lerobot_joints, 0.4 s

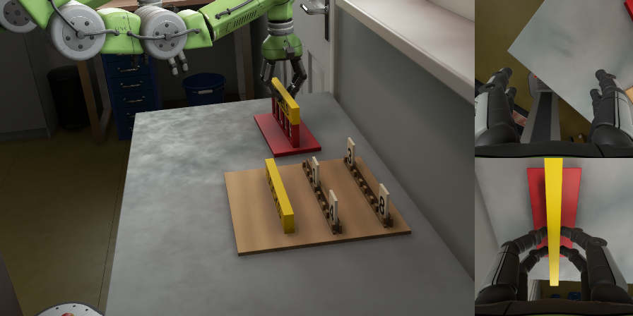R joints 20 27 38 39 132 131 -27, 600 -385 914, 0 -1 -100, -76 65 -1, 14, tips 19 -14 146, 18 16 146, -18 15 146, -18 -15 146. L joints -34 5 78 27 126 140 -109, 483 -78 973, 0 0 -100, 0 -100 0, 126, tips 18 74 147, 18 -74 147, -18 -74 147, -18 74 147. Torso joints 731. Base. Camera -406 -1087 1389, 67 58 -47, 62 -78 -8
{"right_j1.pos": 19.5, "right_j2.pos": 27.0, "right_j3.pos": 37.7, "right_j4.pos": 39.5, "right_j5.pos": 132.1, "right_j6.pos": 130.5, "right_j7.pos": -26.8, "right_grip.pos": 11, "right_thumb_x.pos": 18.6, "right_thumb_y.pos": -14.4, "right_thumb_z.pos": 146.4, "right_index_x.pos": 18.4, "right_index_y.pos": 15.5, "right_index_z.pos": 146.4, "right_middle_x.pos": -18.4, "right_middle_y.pos": 14.9, "right_middle_z.pos": 146.3, "right_ring_x.pos": -18.4, "right_ring_y.pos": -15.2, "right_ring_z.pos": 146.0, "left_j1.pos": -34.4, "left_j2.pos": 4.5, "left_j3.pos": 77.7, "left_j4.pos": 26.6, "left_j5.pos": 126.2, "left_j6.pos": 139.7, "left_j7.pos": -109.3, "left_grip.pos": 100, "left_thumb_x.pos": 18.4, "left_thumb_y.pos": 74.0, "left_thumb_z.pos": 146.6, "left_index_x.pos": 18.4, "left_index_y.pos": -74.1, "left_index_z.pos": 146.5, "left_middle_x.pos": -18.4, "left_middle_y.pos": -74.1, "left_middle_z.pos": 146.5, "left_ring_x.pos": -18.4, "left_ring_y.pos": 74.1, "left_ring_z.pos": 146.5, "t1.pos": 731.0, "forward.pos": 0.0, "left.pos": 0.0, "turn_left.pos": 0.0}

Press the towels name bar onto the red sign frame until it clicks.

{"right_j1.pos": 19.5, "right_j2.pos": 26.9, "right_j3.pos": 38.6, "right_j4.pos": 39.2, "right_j5.pos": 131.3, "right_j6.pos": 131.6, "right_j7.pos": -27.6, "right_grip.pos": 17, "right_thumb_x.pos": 18.6, "right_thumb_y.pos": -18.9, "right_thumb_z.pos": 146.1, "right_index_x.pos": 18.4, "right_index_y.pos": 20.5, "right_index_z.pos": 146.0, "right_middle_x.pos": -18.4, "right_middle_y.pos": 20.3, "right_middle_z.pos": 145.9, "right_ring_x.pos": -18.4, "right_ring_y.pos": -19.7, "right_ring_z.pos": 145.7, "left_j1.pos": -34.4, "left_j2.pos": 4.6, "left_j3.pos": 77.6, "left_j4.pos": 26.6, "left_j5.pos": 126.3, "left_j6.pos": 139.6, "left_j7.pos": -109.3, "left_grip.pos": 100, "left_thumb_x.pos": 18.4, "left_thumb_y.pos": 74.0, "left_thumb_z.pos": 146.6, "left_index_x.pos": 18.4, "left_index_y.pos": -74.1, "left_index_z.pos": 146.5, "left_middle_x.pos": -18.4, "left_middle_y.pos": -74.1, "left_middle_z.pos": 146.5, "left_ring_x.pos": -18.4, "left_ring_y.pos": 74.1, "left_ring_z.pos": 146.5, "t1.pos": 731.1, "forward.pos": -0.1, "left.pos": 0.0, "turn_left.pos": 0.0}
